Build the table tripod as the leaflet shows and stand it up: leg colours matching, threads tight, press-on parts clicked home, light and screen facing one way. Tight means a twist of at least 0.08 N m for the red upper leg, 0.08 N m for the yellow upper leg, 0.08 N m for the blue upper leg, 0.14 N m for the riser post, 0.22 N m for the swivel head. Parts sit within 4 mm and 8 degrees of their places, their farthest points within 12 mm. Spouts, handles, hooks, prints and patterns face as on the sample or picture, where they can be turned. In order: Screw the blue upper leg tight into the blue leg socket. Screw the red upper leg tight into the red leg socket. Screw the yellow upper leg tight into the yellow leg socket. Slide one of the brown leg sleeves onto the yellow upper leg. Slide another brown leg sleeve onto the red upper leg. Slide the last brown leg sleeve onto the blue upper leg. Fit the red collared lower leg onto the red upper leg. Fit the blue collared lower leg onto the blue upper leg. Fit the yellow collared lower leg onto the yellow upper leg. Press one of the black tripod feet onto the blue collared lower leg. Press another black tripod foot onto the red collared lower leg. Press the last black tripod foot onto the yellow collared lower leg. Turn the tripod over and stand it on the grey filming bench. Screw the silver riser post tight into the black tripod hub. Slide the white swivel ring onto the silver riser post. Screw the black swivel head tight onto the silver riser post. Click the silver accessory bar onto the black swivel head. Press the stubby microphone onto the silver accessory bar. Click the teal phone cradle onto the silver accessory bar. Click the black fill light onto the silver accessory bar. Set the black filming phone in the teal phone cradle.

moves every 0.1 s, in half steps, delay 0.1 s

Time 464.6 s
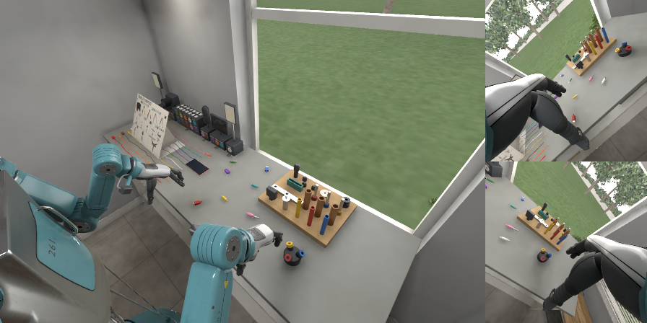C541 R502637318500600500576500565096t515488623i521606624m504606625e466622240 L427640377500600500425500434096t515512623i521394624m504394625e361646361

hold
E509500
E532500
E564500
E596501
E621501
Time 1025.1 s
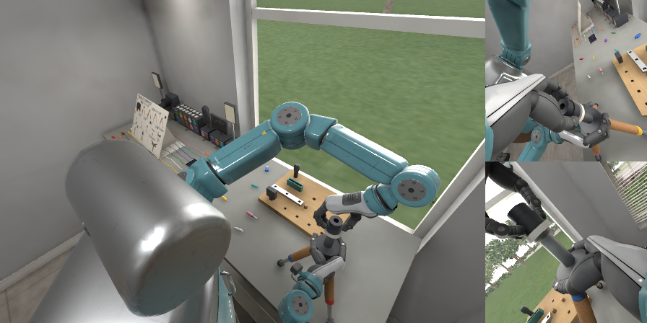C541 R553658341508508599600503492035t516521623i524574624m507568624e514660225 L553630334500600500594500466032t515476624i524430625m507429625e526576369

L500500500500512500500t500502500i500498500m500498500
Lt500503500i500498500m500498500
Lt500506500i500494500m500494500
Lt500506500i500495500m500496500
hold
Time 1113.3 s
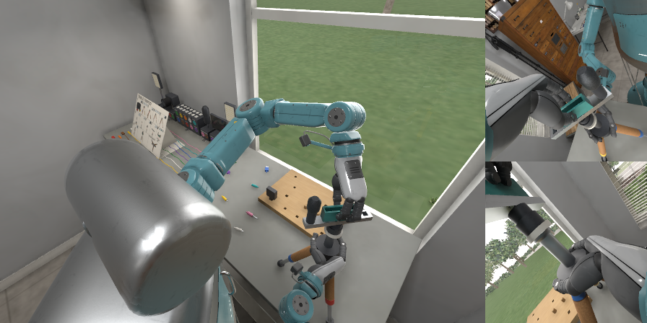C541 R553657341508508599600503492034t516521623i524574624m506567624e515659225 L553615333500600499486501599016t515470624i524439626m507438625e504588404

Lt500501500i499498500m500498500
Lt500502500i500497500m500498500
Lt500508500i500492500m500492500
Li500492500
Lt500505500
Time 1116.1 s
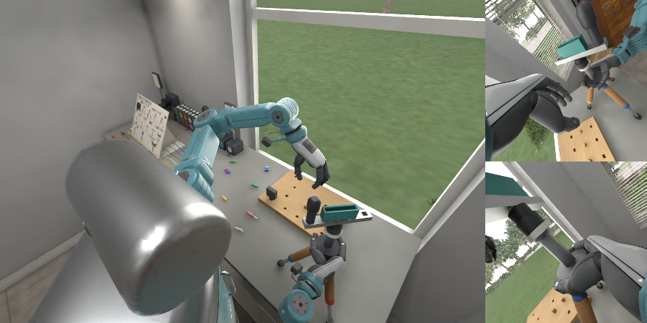C541 R553658341508508599600503492035t516521623i524574624m506567624e515659225 L543627371501600499421501561036t515479625i524428626m506427626e466604420

L469578575497444500500e410544490
L469576575500444500500e418534485
L468578573501444501500e424524482
L469578572501444501500e434516481
L471578573500442503500e448514481
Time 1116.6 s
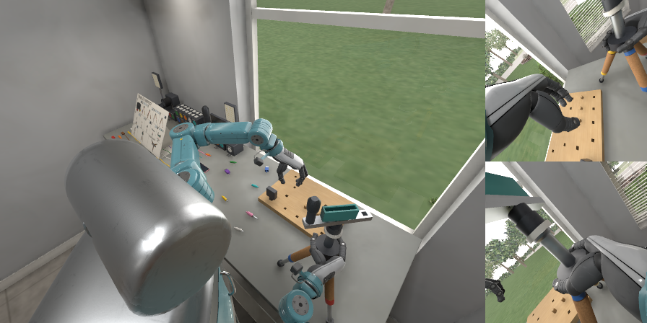C541 R553658341508508599600503492035t516521623i524574624m506567624e515659225 L534650393502600498400502507036t515479625i524428626m506427626e442613417

L471576573499440501500e455512482
L469578575501440501500e466510485
L471578573503440503500e479512490
L475574569501444501500e493516493
L478570561501450501500e500516497
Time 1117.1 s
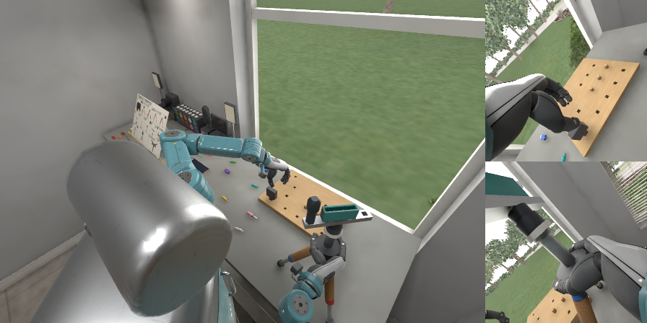C541 R553658341508508599600503492034t516521623i524574624m506567624e515660225 L526669411501600498409500458036t515479625i524428626m506427626e431617413

L481560546504460501500
L488548534504470501500
L491534523501480501500
L497522511500490500500
L499512504
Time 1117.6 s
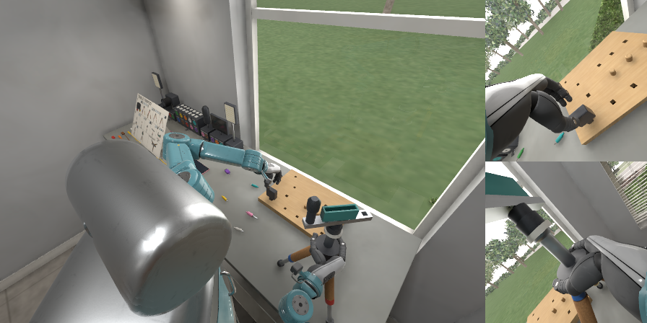C541 R553658341508508599600503492034t516521623i524574624m506567624e515659225 L522684423500600500429500430036t515479625i524428626m506427626e433620413

L500504500
hold
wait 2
L500508500
L500516500
L500526500
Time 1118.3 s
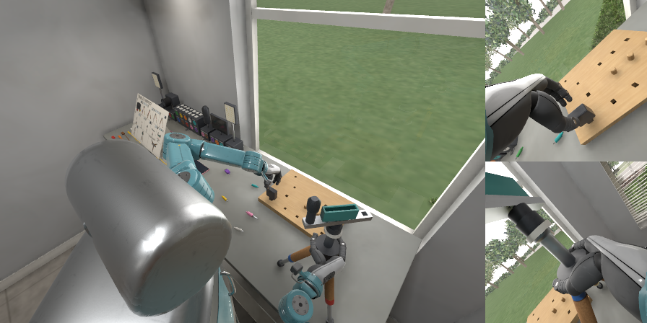C541 R553658341508508599600503492034t516521623i524574624m506567624e515659225 L522686423500600500429500430036t515479625i524428626m506427626e433620413

L500532500
L500534500e520488509
L500530500t500496500i500505500m500503500e518482510
L500520500t500494500i500507500m500506500e517482509
L500510500i500507500e514488506
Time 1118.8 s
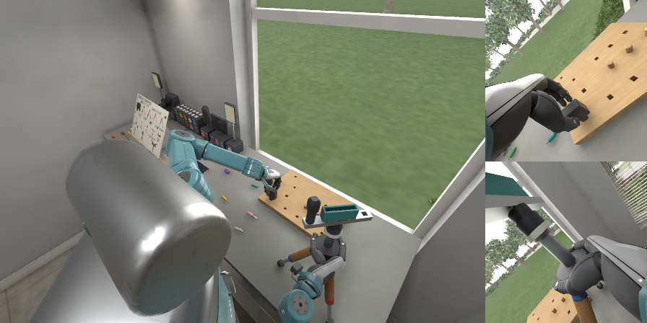C541 R553658341508508599600503492034t516521623i524574624m506567624e514659225 L522693423500600500429500430036t515479625i524428626m506427626e436618414

L500504500t500495500i499507500m500506500
Lt500495500i500507500m500506500
Li500507500m500506500
Lt500501500i500502499m500506500
Lt500495499i499504499m500502499
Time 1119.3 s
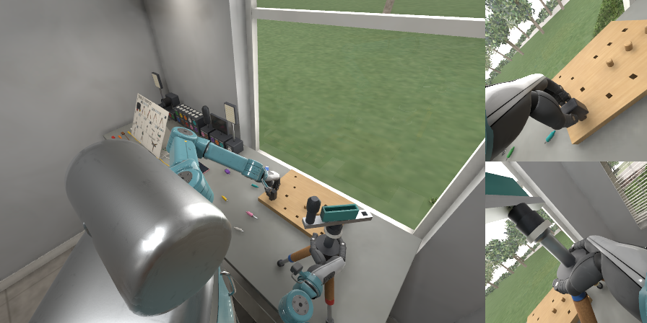C541 R553658341508508599600503492034t516521623i524574624m506567624e515659225 L522695423500600500429500430019t515472625i524439627m506437626e438616415

Lt501488497i499506498m500503498
L500498500t502481495i498508498m500505497
L500494500i498509497m500506497e503488503
L500484500t502482495i498511497m500508497e501488501
L501472499e493492498
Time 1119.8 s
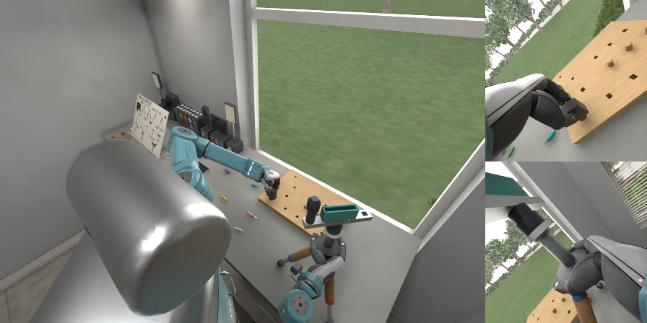C541 R553658341508508599600503492034t516521623i524574624m506567624e515659225 L521695423500600500429500429017t515471625i524439626m506438625e438615415

L500466500e485496496
L500464500e485498496
L500470500
L500480500
L501490501
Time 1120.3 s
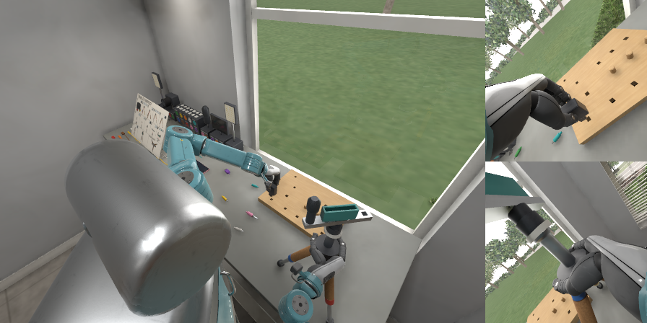C541 R553658341508508599600503492034t516521623i524574624m506567624e515659225 L522686423500600500429500430017t515471625i524440626m507438625e435614414

hold
hold
L503492494500506500500
L509484486499514499500
L514472478499526499500
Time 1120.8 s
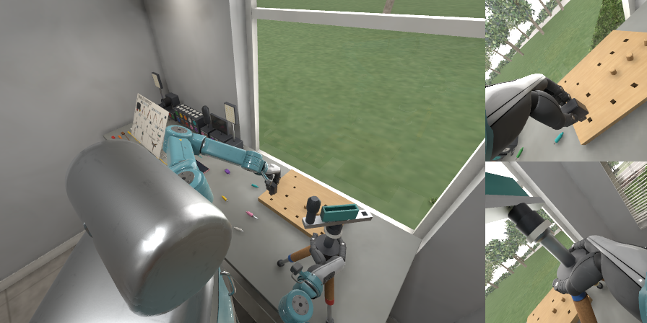C541 R553658341508508599600503492034t516521623i524574624m506567624e515659225 L522685423500600500429500430017t515471625i524440626m507438625e435614414

L522460468499536499500
L529446458496546499500
L535434450496556499500e504488501
L537426447499562499500
L542424445499564499500
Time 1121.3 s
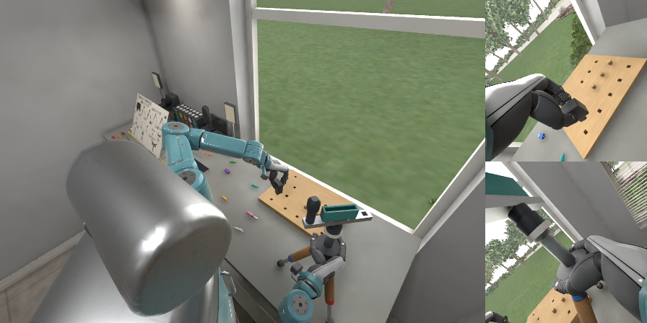C541 R553658341508508599600503492034t516521623i524574624m506567624e515659225 L528672413501600497408500461017t515471625i524440626m507438625e434610414

L542424445499564499500
L540424444499564499500
L540424444499562499500
L540424444499560499500
Rt497513498i499491499m500497499 L540424444499558499500
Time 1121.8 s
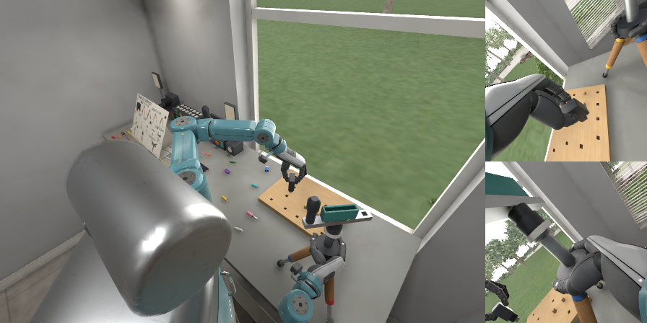C541 R553658341508508599600503492034t516521623i524574624m506567624e515659225 L539651398500600497402501519017t515471625i524440626m507439625e445607418

L542424443501558499500
L540426441501556499500
L540426441500554500500
L542426440500552500500
L540428438503552500500e601466480
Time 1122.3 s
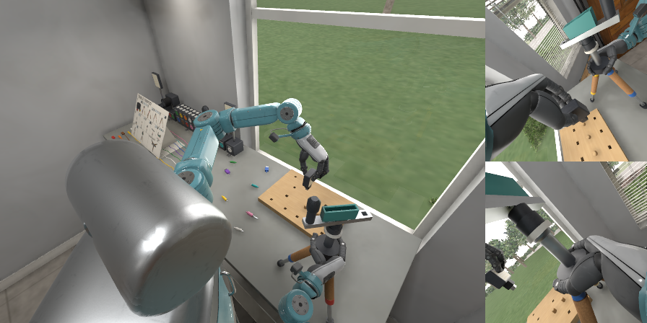C541 R553657341508508599600503492034t515521623i524574624m506568624e515659225 L550631382500600497425502567017t515471625i524440626m507439625e468604419

Re493498501 L538432435503548500500e598460472
L538434433503546500500e594456462
L538436430501542501500e593460455
L538436427500538500500
L534444423500532500500
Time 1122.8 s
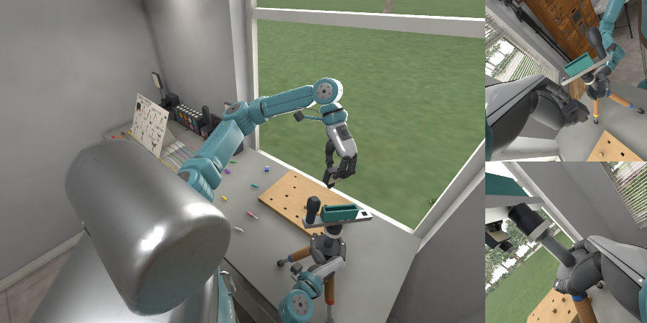C541 R553657341508508599600503492034t515521623i524574624m506568624e514659225 L560612364498600499462500592017t515471625i524440626m507439625e495593411

L531450420503528500500
L527458418503520500500
L524470421500514500500
L518486435500508500500e530480459
L513500448500504500500
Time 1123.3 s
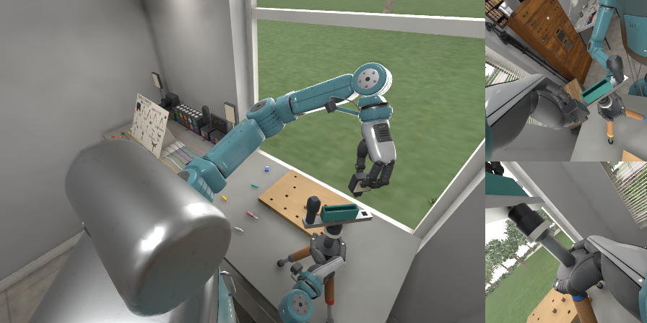C541 R553657341508508599600503492034t515521623i524574624m506568624e514659225 L568599343498600501485499599017t515471625i524440626m507439625e514585395

L508510465
L505516479t503482494i498510496m499507497
L502514490
L501512499
hold
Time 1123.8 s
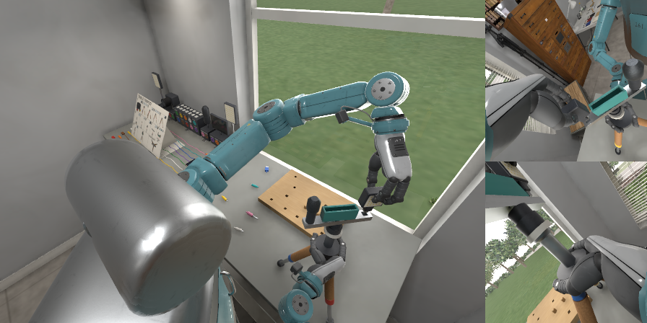C541 R553657341508508599600503492034t515521623i524574624m506568624e514659225 L570602334498600501486498599017t515471625i524440626m506439625e517584390

hold
L500500500
hold
Rt499512498
L499500501499500499500
L499502501497500497500
L497504503497498494500
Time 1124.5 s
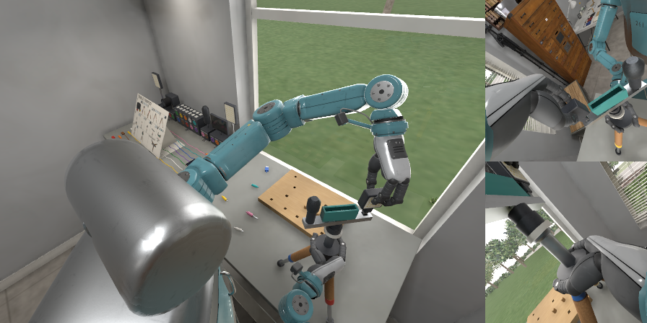C541 R553657341508508599600503492034t515521623i524574624m506568624e514659225 L570603334498600501486499599017t516471624i524440626m506439625e517585391

Rt499513498i499490499m500496499 L497504503497498494500
L499506501
L500508500
hold
L501504501
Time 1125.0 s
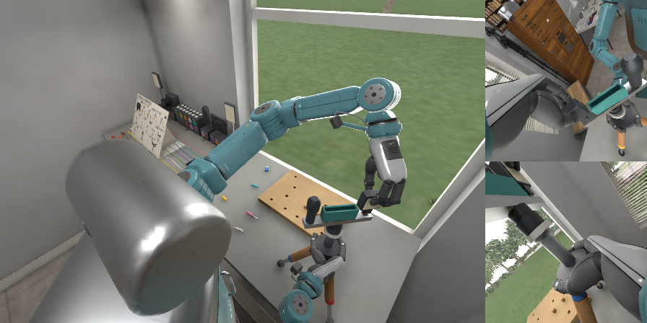C541 R553658341508508599600503492034t516521623i523574624m507567624e514659225 L570604334501600499486501599017t516471624i524440626m506439625e515586394

hold
Rt498512498i499491499m500497499
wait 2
L500504500t503473490i497515494m499511495
L500508500t505462482i496521491m499516492
L500514500t505461482
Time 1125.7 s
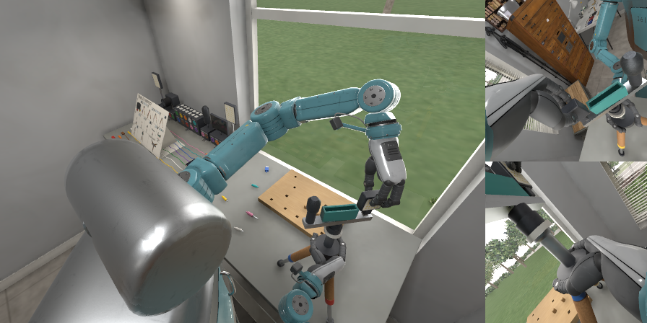C541 R553658341508508599600503492034t516521623i523574624m507567624e514659225 L570605335501600499486501599016t516471624i524440626m506439625e515587394

L499518499i496522491m499516492
L499520499
L500526500500500500500
L501528501
L503530503t505463483m501517492
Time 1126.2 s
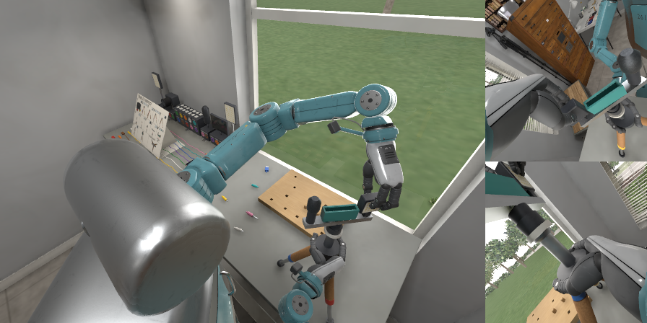C541 R553658341508508599600503491034t516522623i523575624m507568624e514659225 L569607334502600498486502599015t514470624i520439626m504439625e515588395

hold
hold
L503524500
L503520500
L503510500
L503502500
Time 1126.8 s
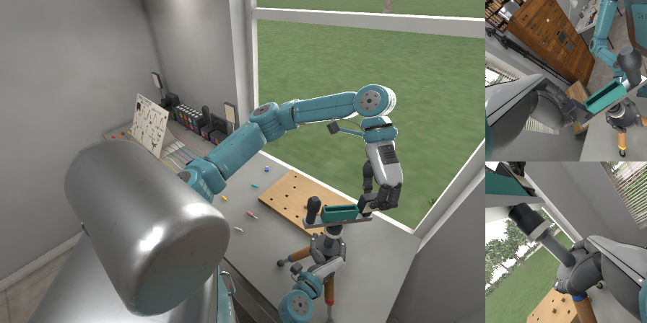C541 R553658341508508599600503492034t516522623i523574624m507568624e514659225 L569607334502600498485502599015t514470624i520440626m506439625e515588395

L503498500
L503494500
L503494500
hold
hold
